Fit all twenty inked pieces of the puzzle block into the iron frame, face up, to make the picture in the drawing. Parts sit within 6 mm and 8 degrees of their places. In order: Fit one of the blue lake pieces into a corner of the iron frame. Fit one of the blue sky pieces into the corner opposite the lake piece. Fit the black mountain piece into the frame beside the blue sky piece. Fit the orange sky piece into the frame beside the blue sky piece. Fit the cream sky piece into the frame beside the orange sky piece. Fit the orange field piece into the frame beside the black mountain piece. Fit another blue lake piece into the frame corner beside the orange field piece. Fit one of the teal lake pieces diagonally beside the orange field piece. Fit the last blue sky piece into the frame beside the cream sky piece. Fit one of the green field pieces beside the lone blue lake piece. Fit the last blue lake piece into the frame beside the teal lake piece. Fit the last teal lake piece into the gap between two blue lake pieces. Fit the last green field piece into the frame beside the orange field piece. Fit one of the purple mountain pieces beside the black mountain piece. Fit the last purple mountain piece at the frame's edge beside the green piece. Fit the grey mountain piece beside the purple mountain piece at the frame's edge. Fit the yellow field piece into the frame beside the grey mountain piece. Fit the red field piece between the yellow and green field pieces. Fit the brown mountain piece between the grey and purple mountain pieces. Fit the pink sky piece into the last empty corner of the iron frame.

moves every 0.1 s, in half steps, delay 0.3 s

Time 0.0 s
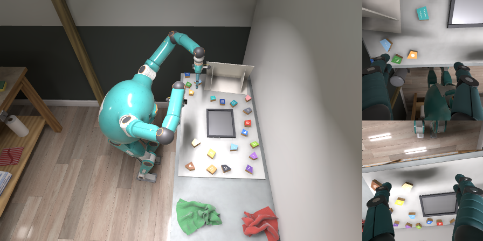C553 R493796492501600501513499599126t500425646i512574647m488574647e475752420 L523797568499600500487500401126t500575645i512426647m488426647e482751629

hold
R496498492 L495504504500496500500
R491496478 L486510512500488500500
R486492452 L471522526500474500500
R483490422 L453536542500460500500
R481490398 L445544564500446500500
R479492384e414520418 L443546582499438502500
R478488379 L451544598499434502500
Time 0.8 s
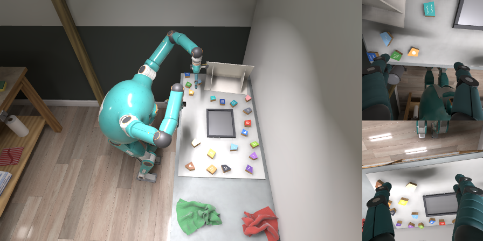C553 R490794481501600501513499599126t500425646i512574647m488574647e469753411 L517802574499600500506501400126t500575645i512426647m488426647e477754636

R478480376499500502500 L464538608499432502500
R474468381 L476528615498432503500
R473454390 L488520619496432505500
R478460413 L500512603498442503500
R486478445e458502489 L505504574499460504500e470524510
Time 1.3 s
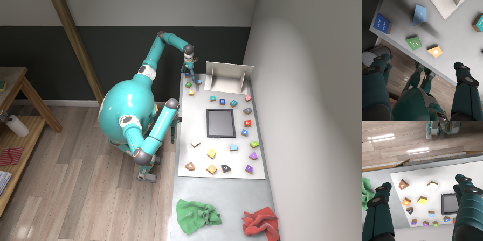C553 R482788446500600501513499599126t500425646i512574647m488574647e443760392 L506813604499600497568499427126t500575645i512426647m488426647e454768653

R492490464e466494495 L509500554499470504500
R493492470e468492496 L510500550499472502500
R491494468e467492498 L512500554497470500500
R492506474 L524492575493456502500
R496514482 L540484597490442503500
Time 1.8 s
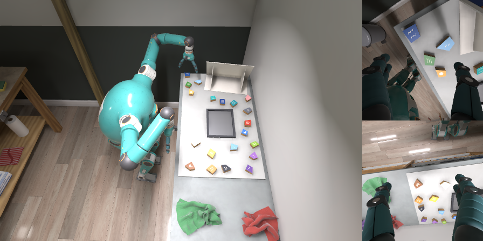C553 R478783432500600501513499599126t500425646i512574647m488574647e430761389 L508814623497600494590500456126t500575645i512426647m488426647e444774657

R500512490 L554476601489434502500
L565468596484432501500
L571462588482434497500
L574458578482436494500
L568460559483444492500
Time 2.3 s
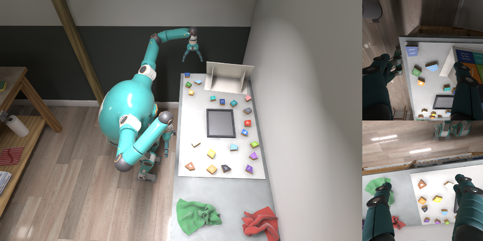C553 R477785429500600501513499599126t500425646i512574647m488574647e425762388 L521808648502598481599501512126t500575645i512426647m488426647e447772656

L558466543486454492500
L541476528490468493500
L527484518494480495500
L514492508
L504498501500498497500
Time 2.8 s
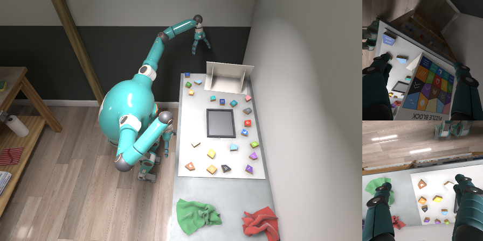C553 R477785429500600501513499599126t500425646i512574647m488574647e425762388 L536799660516594472586500551126t500575645i512426647m488426647e460767651

hold
L500500500500500500500
hold
hold
L495506496500508500500t500497500i500503500m500503500
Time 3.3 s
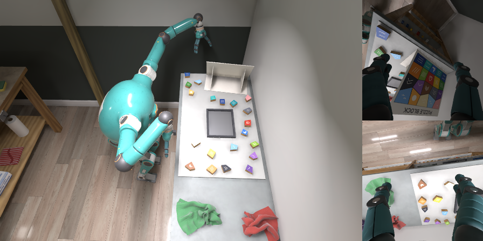C553 R477785429500600501513499599126t500425646i512574647m488574647e426762388 L538798661519594471584500554126t500575645i512426647m488426647e461767651

L489512492502520501500t500488500i500512500m500512500
L479524482509540504500t500488500i500512500m500512500
L472534471518558506500t500489500i500511500m500511500
L466540465521570506500t500493500i500511500m500511500
L460544463522578504500t500494500i500511500m500511500
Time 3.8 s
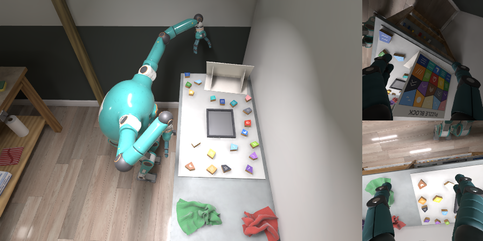C553 R477785429500600501513499599126t500425646i512574647m488574647e426762388 L534802658510596472594500534110t500564646i512437647m488437647e461767651

L459548462524582501500t500495500i500511500m500511500
L457546460522580497500t500494500i500511500m500511500
L456546459522580494500t500493500i500511500m500511500e454522518
L456546462519582492500t500492500i500511500m500511500
L457548460510582493500t500491500i500511500m500511500
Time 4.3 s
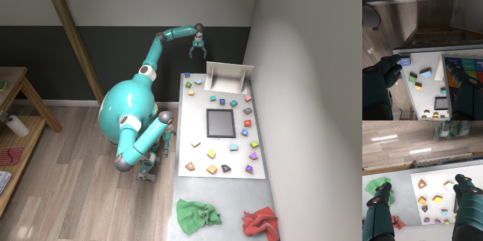C553 R477785429500600501513499599126t500425646i512574647m488574647e426762388 L523815648497600493592500462085t500555646i512453647m488453647e453770654

R500500500 L456548462502580497500t500491500i500505500m500505500
L458546463500580500500t500491500i500505500m500505500e461522508
L458546466499578502500t500492500e468522506
L464540468499566502500t500501500i500501500m500501500e472516504
L471534476500554500500t500492499i500508499m500508499e479512502
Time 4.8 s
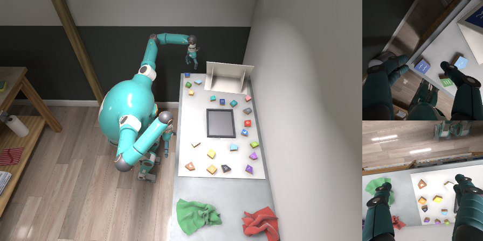C553 R477785429500600501513499599126t500425646i512574647m488574647e425762388 L511828638500600500539500408062t500542646i512464647m488464647e440777658

R500500500 L482522484500538500500t500497500i500501500m500501500
L489514492499522502500t500489498i500507498m500507498
L494506495499510502500t500499500i500497500m500497500
hold
L500500500
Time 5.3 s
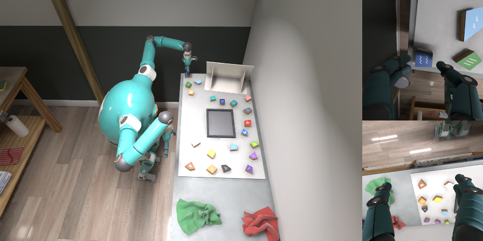C553 R477785429500600501513499599126t500425646i512574647m488574647e426762388 L505834633500600500503500400051t500536646i512468646m488468646e435779659

Lt500501500
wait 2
L501504498
L501510498498502499500
L501514498
L500516500
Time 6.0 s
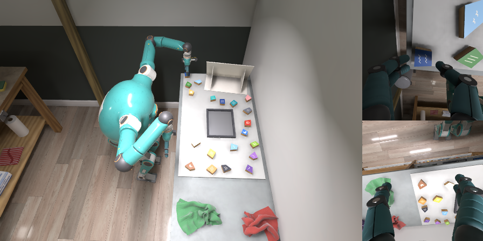C553 R477785429500600501513499599126t500425646i512574647m488574647e426762388 L505835633499600500502500400053t500536645i512466646m488466646e435779659

L500520500
L500524500t500496500i500504500m500504500
L500522500t500489500i500511500m500511500
L500514500t500495499i500504499m500504499
L500506500t500498500i500502500m500502500
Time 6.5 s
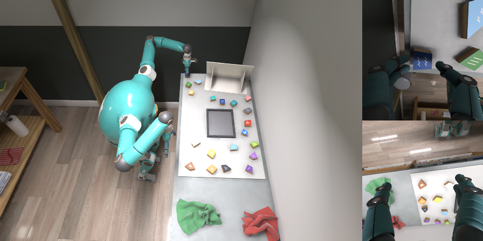C553 R477785429500600501513499599126t500425646i512574647m488574647e426762388 L505839633500600499501499400053t500536645i512466646m488466646e435779659

Lt500499500i500502500m500501500
Lt500491498i500507499m500507499
Lt500483495i500512497m500513497
Lt500479493i500515496m500516496
Lt500481494
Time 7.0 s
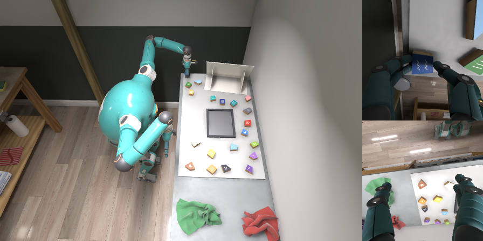C553 R477785429500600501513499599126t500425646i512574647m488574647e426762388 L505842633500600499501499400040t500529645i512472646m488472646e435779659

Li500515496
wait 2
L500484500
L501468496500498500500
L499454474500488500500e510502500
L498446449502476501500e520496500
